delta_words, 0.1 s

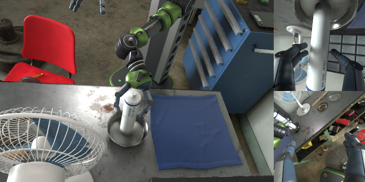R -130 485 786, -16 66 -74, -85 29 44, 126, tips 0 -75 146, 12 74 147, -12 74 147. L 62 594 381, -18 45 -88, 98 1 -20, 61, tips 0 39 145, 12 -39 147, -12 -38 147. Camera 726, 11 78 62, 99 -14 0

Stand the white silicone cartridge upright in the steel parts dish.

R right 0 tipaway 0 L right 7 up 16 away 33 open 21t500511501i500491500m500489500
